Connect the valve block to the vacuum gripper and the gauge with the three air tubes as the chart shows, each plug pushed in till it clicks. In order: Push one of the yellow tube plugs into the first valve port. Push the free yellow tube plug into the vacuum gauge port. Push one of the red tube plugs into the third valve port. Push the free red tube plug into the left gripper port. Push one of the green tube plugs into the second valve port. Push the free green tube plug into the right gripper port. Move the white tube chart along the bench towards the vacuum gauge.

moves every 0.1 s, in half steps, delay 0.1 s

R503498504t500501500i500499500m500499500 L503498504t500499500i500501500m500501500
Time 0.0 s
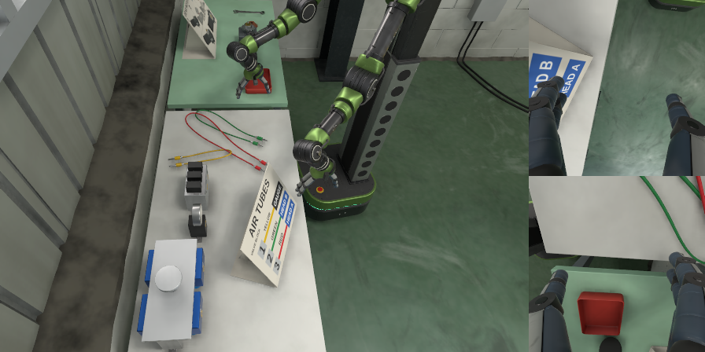C553 R496767577500600500403500478126t500425646i512574647m488574647e547685621 L560767441500600500597500522126t500575645i512426647m488426647e593694505

R488488501497498505500t500509500i500491500m500491500 L501496514495508504500t500491500i500509500m500509500
R466474496491492513500t500512500i500488500m500488500 L501494532487518511500t500488500i500512500m500512500
R437448491483486527500t500511500i500489500m500489500 L500490568483536516500t500489500i500511500m500511500
R410422491478478541500t500510499i500490499m500490499 L500482611481554515500t500489500i500511500m500511500
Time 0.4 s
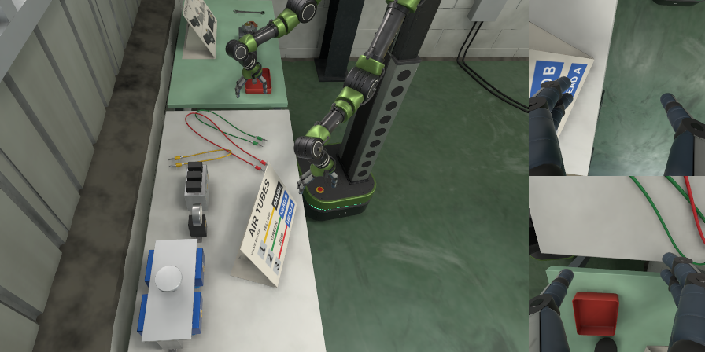C553 R493765576496600497403495475112t500435646i512564647m488564647e547685621 L560767443496600496599504516113t500566646i512436647m488436647e595697509

R397396497477472551500t500511500i500489500m500489500 L500476645484566512500t500489500i500511500m500511500
R392378506478468558500t500511500i500489500m500489500 L498474662487570507500t500489500i500511500m500511500
R399368523481464560500t500512500i500488500m500488500 L497474668486570506500t500489500i500511500m500511500
R411360539487462563500t500511500i500489500m500489500 L497476668483572507500t500489500i500511500m500511500
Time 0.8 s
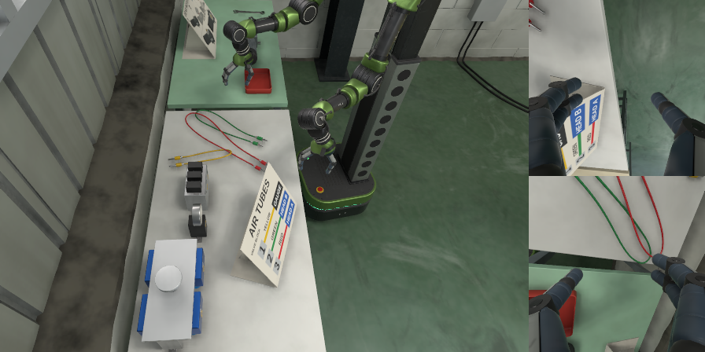C553 R475748575469593481414464463087t500447646i512551647m488551647e550689625 L559763466487599490597510479087t500553646i512448647m488448647e609710533

R433358562497460566500t500511500i500489500m500489500 L498480653480568508500t500489500i500511500m500511500
R457360586505458566500t500511500i500488500m500488500 L499482631483558507500t500489500i500511500m500511500
R489374610517458561500t500512500i500488500m500488500 L500486593486542504500t500489500i500512500m500512500
R516394631527460555500t500512500i500488500m500488500 Lt500488500i500512500m500512500
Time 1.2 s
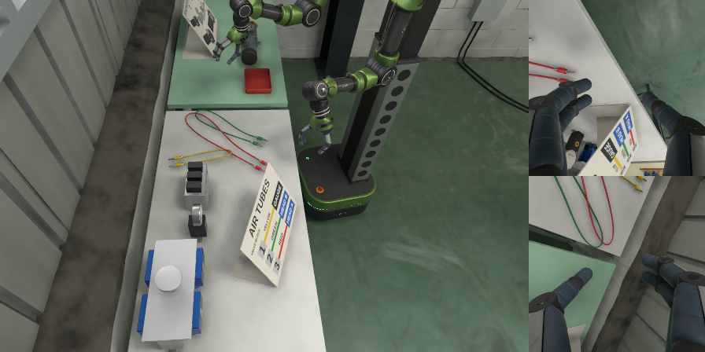C553 R463724585444576468444436446060t500461646i512538647m488538647e555696632 L558760490480597486583509444062t500540646i512461647m488461647e627713551

R546424644537464545500t500512500i500488500m500488500 L500496521t500488500i500512500m500512500
R566452653546468533500t500503500i500499500m500499500 Lt500491500
R583480651550474520500t500509497i500493498m500493498 Lt500491498i500507499m500507499
R596502648552478509500t500505500i500495500m500495500 Lt500496500i500504500m500504500
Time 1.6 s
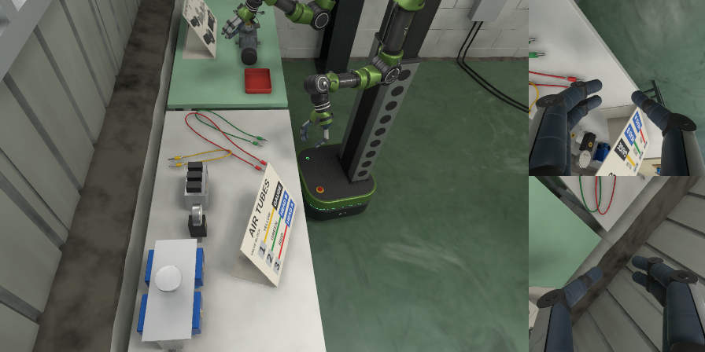C553 R468711606433567468472438427039t500472646i512527647m488527647e568705643 L557759494478596485579508439038t500528646i512473647m488473647e632713554

R606520642553482499500t500509498i500493499m500493499 Lt500493498i500506499m500506499
R611532636552484491500t500516495i500487497m500487497 Lt500485495i500512497m500512497
R607548623548486487500t500502500i500498500m500498500 Lt500497499i500503499m500503499
R595566603541490483500t500507498i500493498m500493498 Lt500504502i500498501m500498501
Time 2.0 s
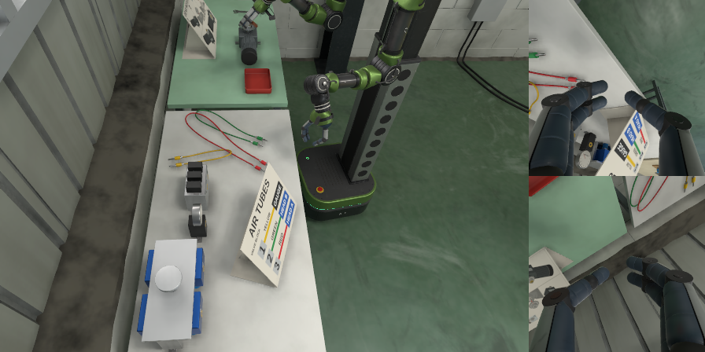C553 R486714633435574483485465408016t500485642i512518645m488518645e586712652 L557759494478596485579508439016t500516643i512482645m488482645e631713554

R571582572530494486500t500492503i500505502m500505502 Li500495502m500495502
R540588539
R518572517
R507542504
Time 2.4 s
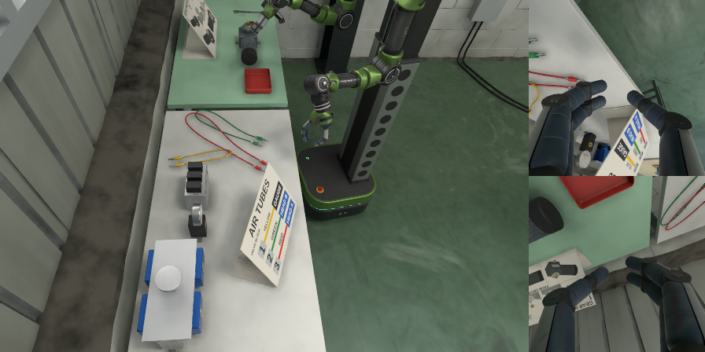C553 R497725644441580492487480403022t500481644i512520646m488520646e601713659 L557759494478596485579508439026t500522646i512479647m488479647e631713554

R504518502501500498500
hold
hold
hold
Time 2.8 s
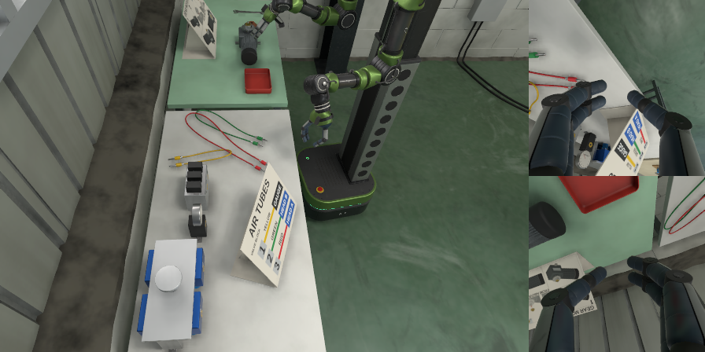C553 R497731645441581493486482403027t500478645i512522647m488522647e603713660 L557759494478596485579508439027t500522646i512479647m488479647e631713554

hold
hold
L504498502
R504498500
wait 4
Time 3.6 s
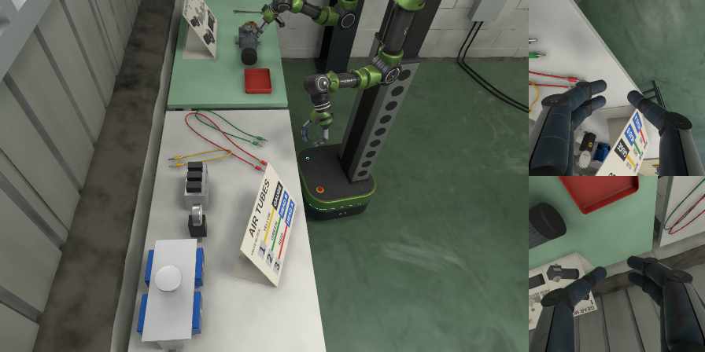C553 R498731645442581493486482403027t500478645i512522647m488522647e604713660 L557759494478596485579508439027t500522646i512479647m488479647e632713554

B501503500
B503510500
B506520500
B509531500
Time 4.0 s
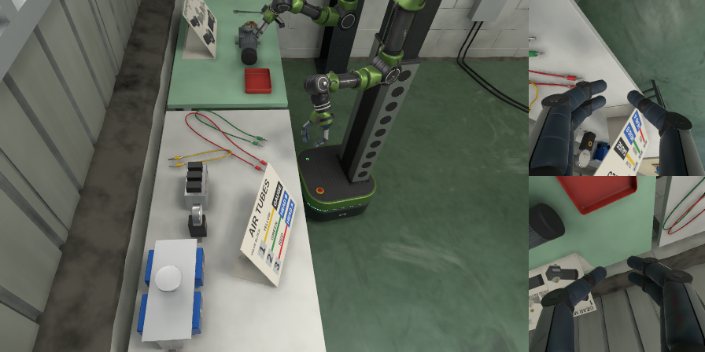C553 R497731643442581493486481403027t500478645i512522647m488522647e603713658 L557759493478596485579508439027t500522646i512479647m488479647e631713552

R501496489 L503504490502500501500 B512540500
B515547500
B516553500
B517558500
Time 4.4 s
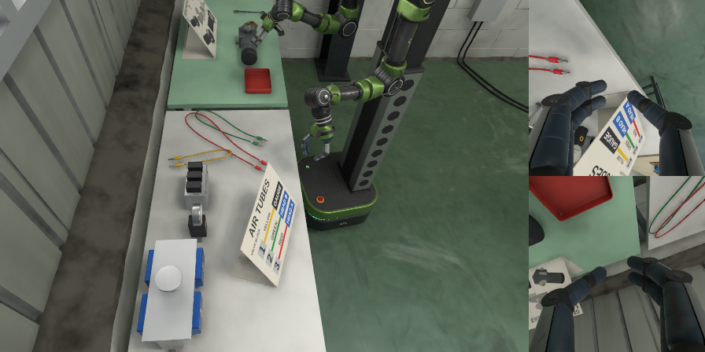C553 R496731623441581493486482403027t500478645i512522647m488522647e602713641 L556759472478596485579509439027t500522646i512479647m488479647e630713535

B518561500
B519561500
B519561500
B518559500
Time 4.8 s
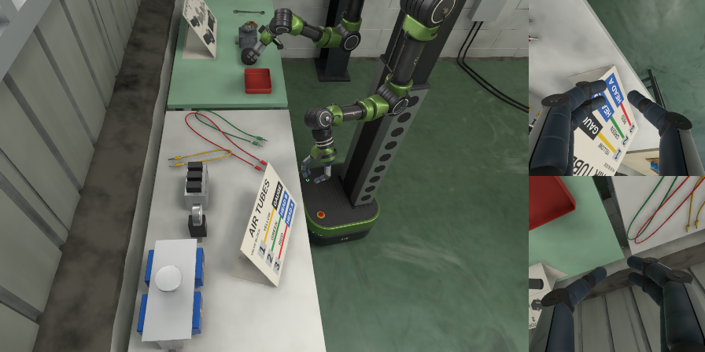C553 R494731595442581493486482403027t500478645i512522647m488522647e600713613 L554759445478596485579509439027t500522646i512479647m488479647e629713508

B517555500
B515549500
B513542500
B510534500
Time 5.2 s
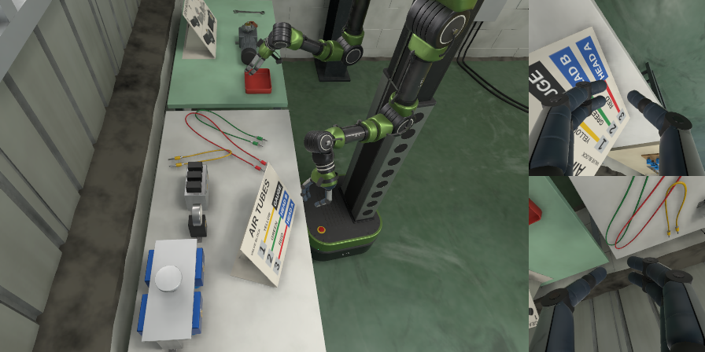C553 R492731572442581493486482403027t500478645i512522647m488522647e598713588 L553760422478596486579509439027t500522646i512479647m488479647e627713482

B507524500
B504514499
B502506500
B504506500
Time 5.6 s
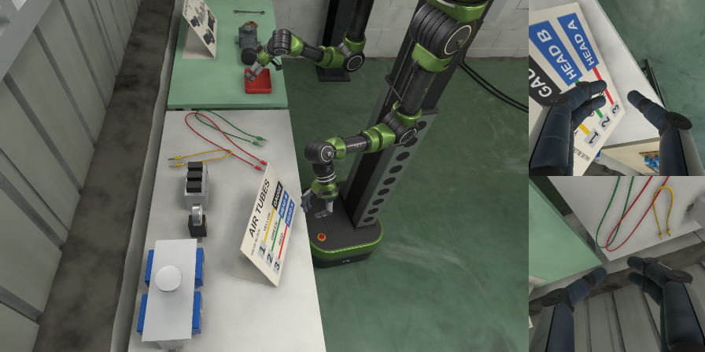C553 R492731560441581493486482403027t500478645i512522647m488522647e598713576 L552760410478596486578509439027t500522646i512479647m488479647e626713471

B509513500
B515523500
L498506487 B520532500
B525539500
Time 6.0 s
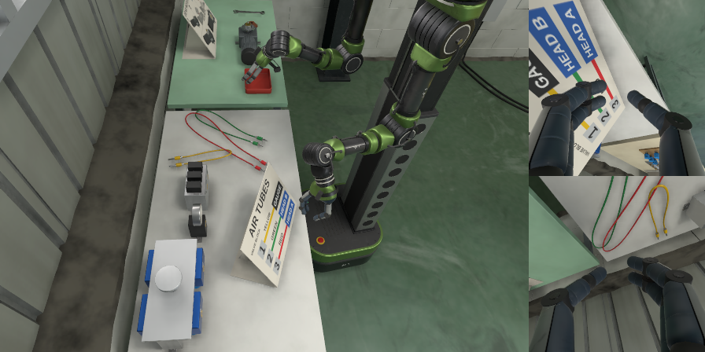C553 R490731557441581492486481403027t500478645i512522647m488522647e595713570 L550758407478596485578508439027t500522646i512479647m488479647e624713464

B529545501
B532550501
B534554500
B535555500
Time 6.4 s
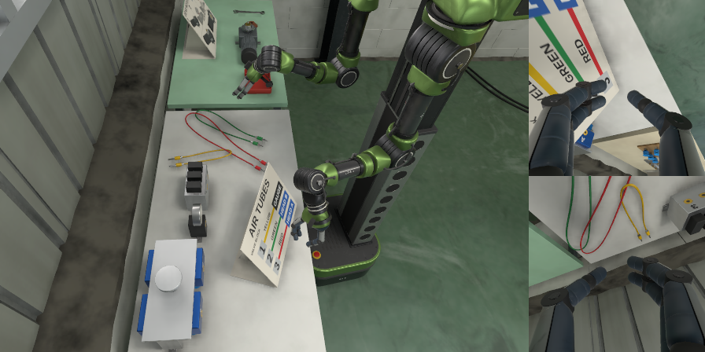C553 R482731533442581493487482403027t500478645i512522647m488522647e587713548 L542759383478596485579509439027t500522646i512479647m488479647e616713442

B535556501
B535555501
B534553500
B532550500
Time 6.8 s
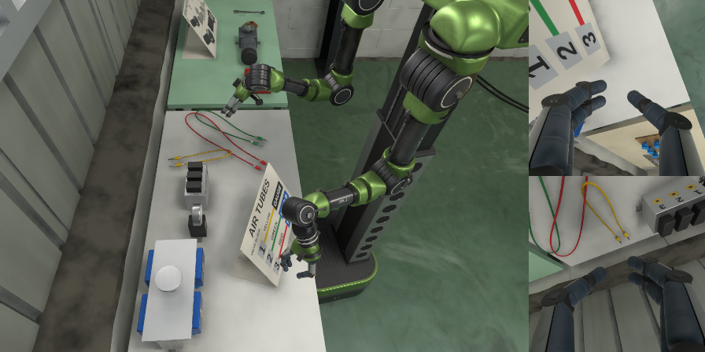C553 R472731506442581493487482403027t500478645i512522647m488522647e578713521 L532759355478596485579509439027t500522646i512479647m488479647e607713415

B528546500
B525539501
B520531501
B515523500
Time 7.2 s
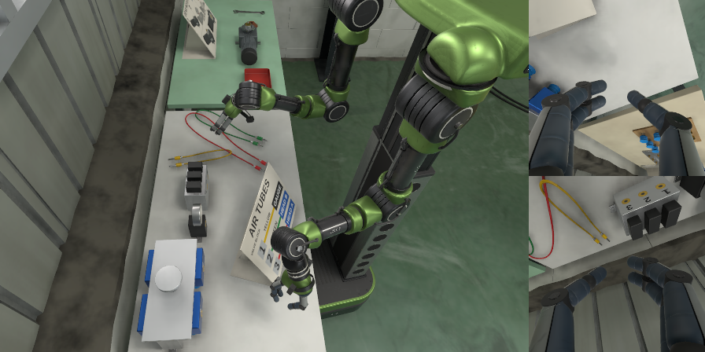C553 R463731480442581493487482403027t500478645i512522647m488522647e570713498 L524760330478596486579509439027t500522646i512479647m488479647e599713393

B510515500
B504507500
hold
hold
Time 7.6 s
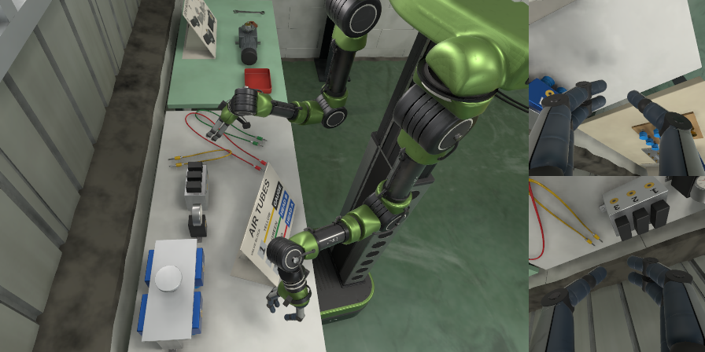C553 R461731474442581493487482403027t500478645i512522647m488522647e568713490 L522760324478596486579509439027t500522646i512479647m488479647e596713385

hold
hold
hold
hold
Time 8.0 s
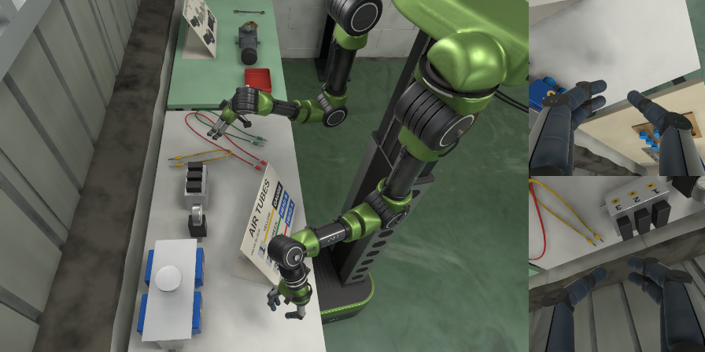C553 R462731475442581493487482403027t500478645i512522647m488522647e567713490 L522759325478596485579509439027t500522646i512479647m488479647e596713385

hold
hold
hold
hold
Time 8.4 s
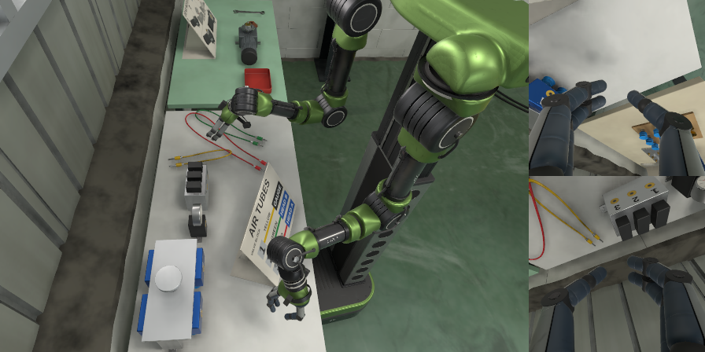C553 R461731475442581493487482403027t500478645i512522647m488522647e567713490 L522759325478596485579509439027t500522646i512479647m488479647e596713385

hold
hold
hold
R502508501e500508500 L502508501e500508500
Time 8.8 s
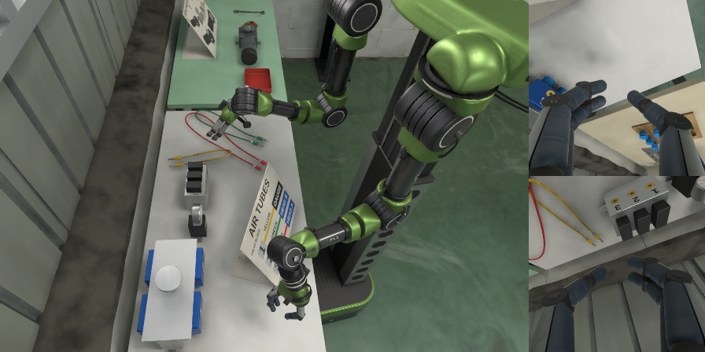C553 R461731475442581493487482403027t500478645i512522647m488522647e567713490 L522759325478596485579509439027t500522646i512479647m488479647e596713385

R504524502e500524500 L504522502e500524500
R504542502e500540500 L504542502e500540500
R504556502e502550501 L502556501e500550500
R502562501e502554501 L502562501e500554500
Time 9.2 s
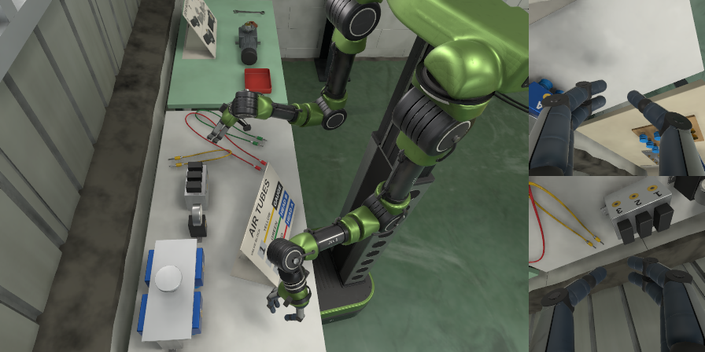C553 R462735475442581493487482403027t500478645i512522647m488522647e568716490 L522764325478596485579509439027t500522646i512479647m488479647e596716385

R502560501e502554501 L500560500e500554500
R502552501e498554499 L502552501e500554500
R502536501e495550497 L502536501e498550499
hold
